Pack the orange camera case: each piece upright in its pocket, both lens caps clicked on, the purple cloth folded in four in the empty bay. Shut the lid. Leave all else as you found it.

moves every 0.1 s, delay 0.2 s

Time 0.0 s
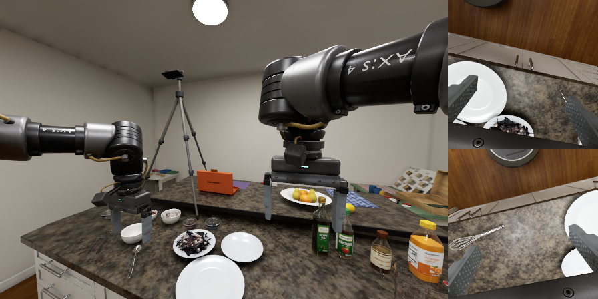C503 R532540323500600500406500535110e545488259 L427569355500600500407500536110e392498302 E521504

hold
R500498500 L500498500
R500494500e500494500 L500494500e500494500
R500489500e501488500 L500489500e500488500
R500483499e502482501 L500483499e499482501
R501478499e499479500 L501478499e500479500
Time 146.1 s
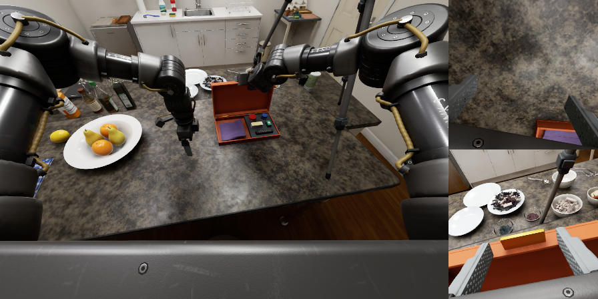C554 R519594424486547587599500516080e574531330 L460626351501600500497500600110e409530329 E500554

R500500502
hold
R500500499500500500460
R500500500500500500460
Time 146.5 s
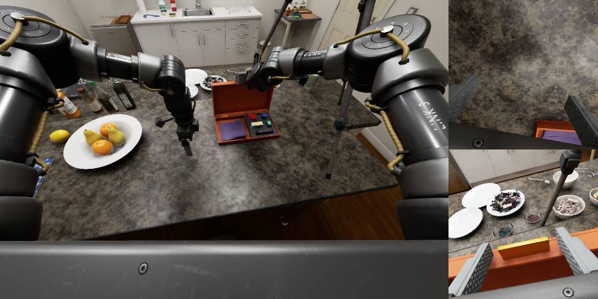C554 R518596428486547587599500516080e572533331 L460626351501600500497500600110e409530329 E500554

R500500500500500500460
R500500500500500500460
R500500500500500500460
R500500500500500500490
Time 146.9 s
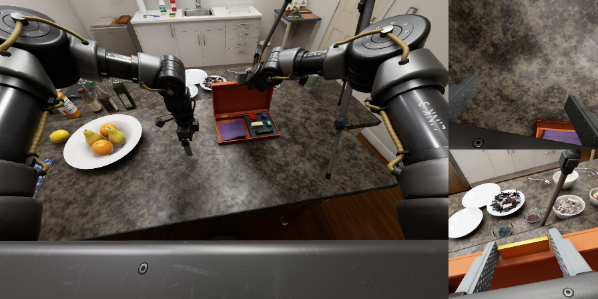C554 R518596428486547587599500516060e572533331 L460626351501600500497500600110e409530329 E500554

R500499498500500500490
R502498490499500500490
R503498479498500500500
R506498465496500500500
R507500454495500499500e520482492
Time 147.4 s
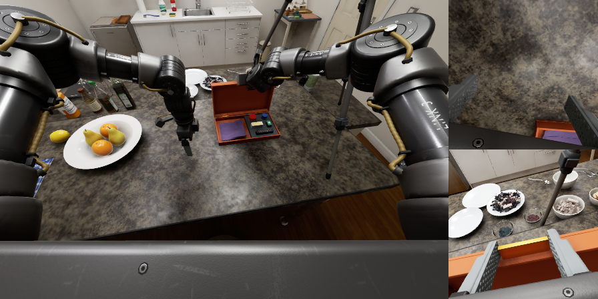C554 R519596426486547587599500516060e573533331 L460626351501600500497500600110e409530328 E500554

R508505450495501499500e518484492
R508510451494500499500e516488493
R507515452494500499500e513493495
R507519453494500499500e510498497
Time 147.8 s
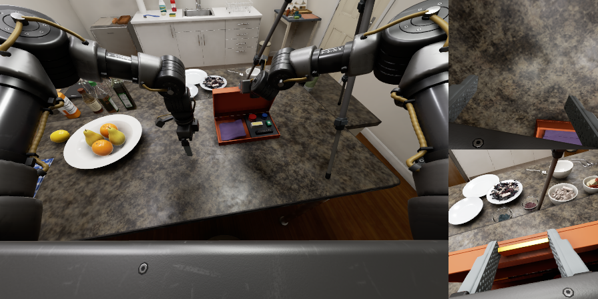C554 R521596409486550585599500516060e580527328 L460626351501600500497500600110e409530329 E500554

R507524455495500499500e507503499
R506528458495500499500e503507501
R506532461494500499500e500511503
R505536464494500499500e499515504
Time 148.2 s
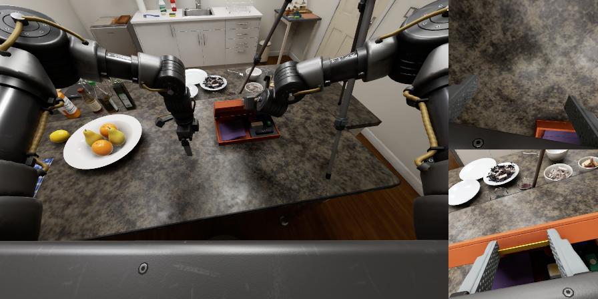C554 R524604391486555582599500516060e585526326 L460626351501600500497500600110e409530328 E500554

R505540467495500499500e502529506
R504542472495500499500e506537505
R503542477
R502539482496501500500
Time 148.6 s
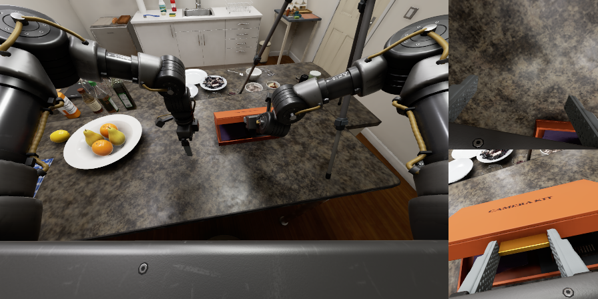C554 R527618377487561578599500516060e586532328 L460626351501600500497500600110e409529329 E500554

R501535486496501499500
R500531490496500499500e504528499
R500525493e508528498
R500520495497500500500e507522498
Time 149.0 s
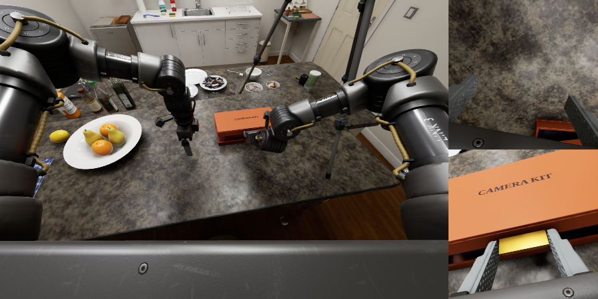C554 R527633371487564576599500516060e587546329 L460626351501600500497500600110e409529328 E500554

R500516497e503513499
R500514497
R500514498
R500516497
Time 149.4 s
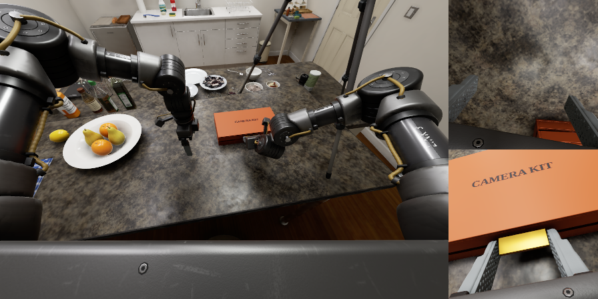C554 R528640370488565575599500516060e590554329 L460626351501600500497500600110e409530329 E500554

R500515497
R500510498496500499500
R500507498
R500503498496500499518
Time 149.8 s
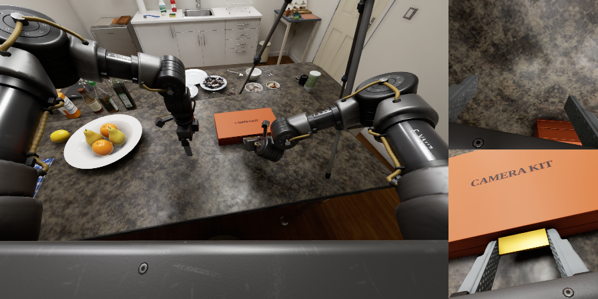C553 R528642371488564576599500516060e590556329 L460626351501600500497500600110e409530329 E500554

R500502498
hold
hold
R500498499500500500532
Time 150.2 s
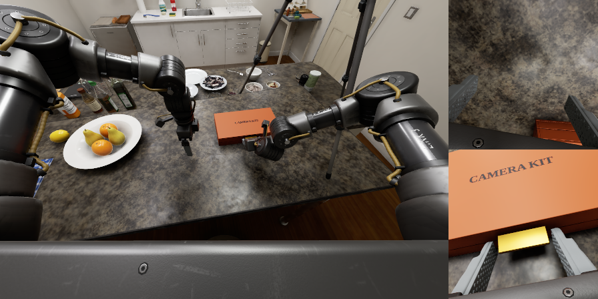C554 R528642369488566574599500516076e590556328 L460626351501600500497500600110e409529328 E500554

R501493493
R503486486
R503478479
R504473474499501500500e487480504
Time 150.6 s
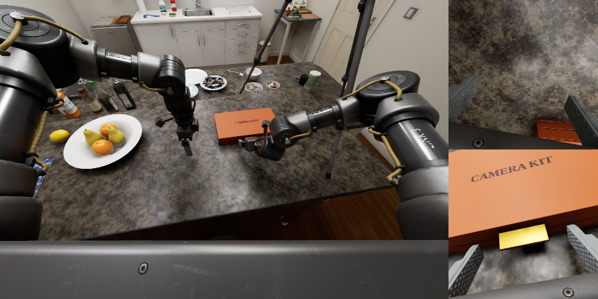C554 R528641368488567574599500516110e590556328 L460626351501600500497500600110e409529329 E500554

R503467472e476470507
R504464473500500500500e464454508
R503468478e459449505
R504477484e458456502
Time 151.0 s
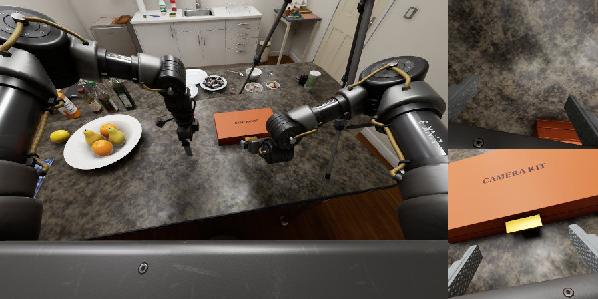C554 R529630358488567573599501516110e587549330 L460627351501600500497500600110e409530329 E500554

R503487491e472471500
Re486488500
R501500500
hold
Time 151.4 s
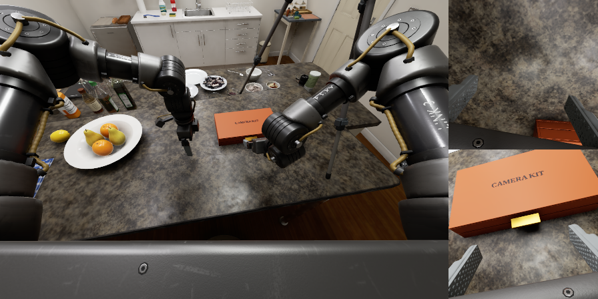C554 R531622352487567573599500516110e574532331 L460626351501600500497500600110e410530329 E500554

hold
hold
hold
hold
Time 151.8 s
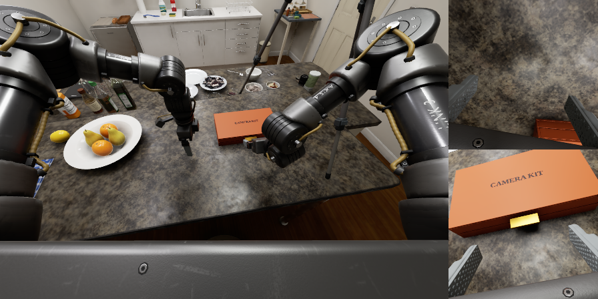C554 R531622352488567573599501516110e573531330 L460626351501600500497500600110e409530329 E500554

R500500499
hold
hold
hold
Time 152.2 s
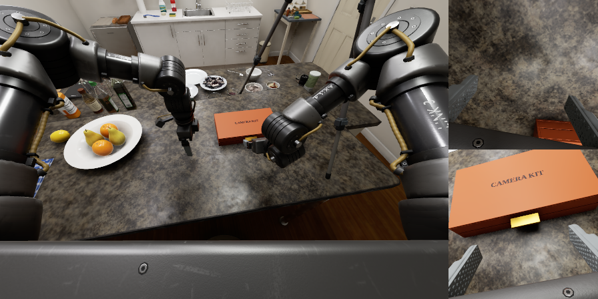C554 R531622352488567573599500516110e573531331 L460626351501600500497500600110e409530329 E500554

hold
hold
hold
hold
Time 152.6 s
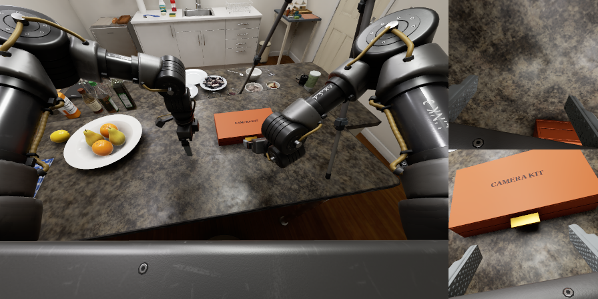C554 R531622352488567573599500516110e573531331 L460626351501600500497500600110e409530329 E500554

hold
hold
hold
hold
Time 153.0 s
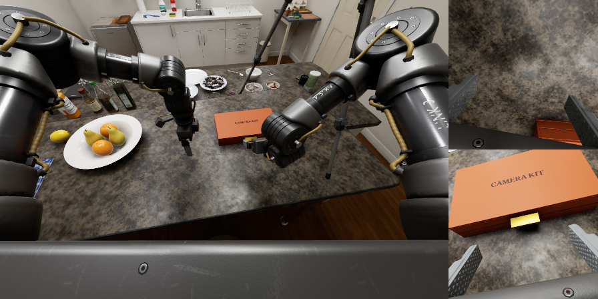C554 R531622352488567573599500516110e573531331 L460626351501600500497500600110e409530329 E500554

done
